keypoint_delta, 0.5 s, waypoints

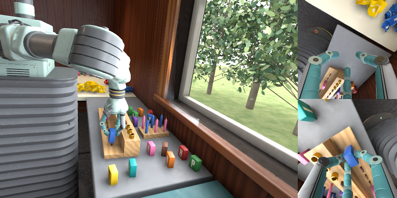R -102 344 627, 0 100 0, -75 0 66, 21, tips 0 -13 146, 25 14 149, -11 7 146. L -332 224 1245, 0 100 0, 20 0 98, 49, tips 0 33 146, 28 -17 147, -28 -17 147. Base. Camera 427, 3 29 96, 99 -11 0

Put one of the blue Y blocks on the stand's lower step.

R492511497502498517525499499t500501500i494497498m503501499 L500500500501500504499500495t500500500i500500500m500500500 B500500500
